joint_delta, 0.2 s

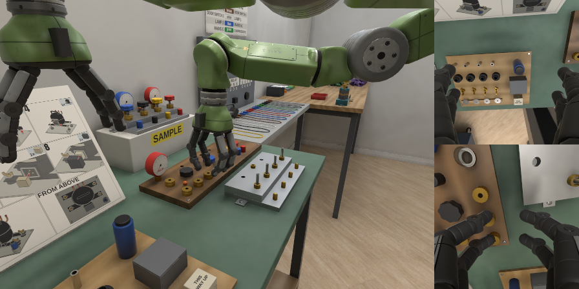R joints -27 0 52 45 146 116 -8, 492 35 60, 0 8 -100, -100 5 0, 34, tips 19 -25 147, 18 25 146, -18 25 146, -18 -25 147. L joints 16 -3 84 28 126 140 -160, 529 324 213, 0 0 -100, 0 -100 0, 126, tips 18 74 147, 18 -74 147, -18 -74 147, -18 74 147. Torso joints 830. Base. Camera 156 473 323, 55 -76 -35, -81 -59 0

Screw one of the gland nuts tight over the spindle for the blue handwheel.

R448642406393510435402501t500500500i500500500m500500500r500500500 L501500501499500501499500
